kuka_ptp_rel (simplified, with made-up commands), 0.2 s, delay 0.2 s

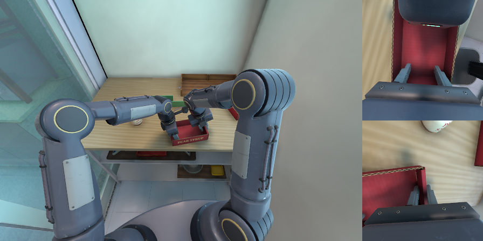R joints -22 34 -19 98 -34 58 27, 475 -247 27, 0 -33 -95, -1 -95 33, 19. L joints -19 52 19 83 -25 53 -43, 477 -94 17, 0 -25 -97, -100 2 0, 62. Torso joints 395. Base. Camera 46 -19 607, 65 -15 -74, -23 -97 0

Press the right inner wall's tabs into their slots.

R: PTP_REL {A1 -0.27, A2 -0.21, A3 -0.11, A4 -0.04, A5 -0.11, A6 0.40, A7 0.05}
R: GRIP(31.9)
L: GRIP(61.8)
SET_base({forward -0.1, left 0.0, turn_left 0.05})
